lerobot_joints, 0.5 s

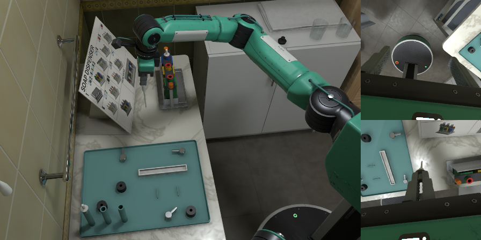R joints 79 95 -58 91 87 -103 23, 428 -709 310, 13 -7 -99, -46 -89 1, 6. L joints 104 13 -80 83 -77 105 -107, 578 -17 360, 0 0 -100, 0 -100 0, 110. Torso joints 632. Base. Camera 793 47 1175, -34 -50 -79, -83 56 0
{"right_j1.pos": 78.8, "right_j2.pos": 95.1, "right_j3.pos": -58.0, "right_j4.pos": 91.0, "right_j5.pos": 87.5, "right_j6.pos": -103.1, "right_j7.pos": 22.6, "right_grip.pos": 6, "left_j1.pos": 104.3, "left_j2.pos": 13.1, "left_j3.pos": -79.8, "left_j4.pos": 83.2, "left_j5.pos": -77.4, "left_j6.pos": 104.6, "left_j7.pos": -106.9, "left_grip.pos": 100, "t1.pos": 632.3, "forward.pos": 0.0, "left.pos": 0.0, "turn_left.pos": 0.0}

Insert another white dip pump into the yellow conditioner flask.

{"right_j1.pos": 82.7, "right_j2.pos": 106.3, "right_j3.pos": -62.9, "right_j4.pos": 87.0, "right_j5.pos": 89.2, "right_j6.pos": -101.8, "right_j7.pos": 8.2, "right_grip.pos": 0, "left_j1.pos": 104.2, "left_j2.pos": 13.1, "left_j3.pos": -79.9, "left_j4.pos": 83.1, "left_j5.pos": -77.5, "left_j6.pos": 104.5, "left_j7.pos": -107.0, "left_grip.pos": 100, "t1.pos": 633.0, "forward.pos": 0.0, "left.pos": 0.0, "turn_left.pos": 0.0}
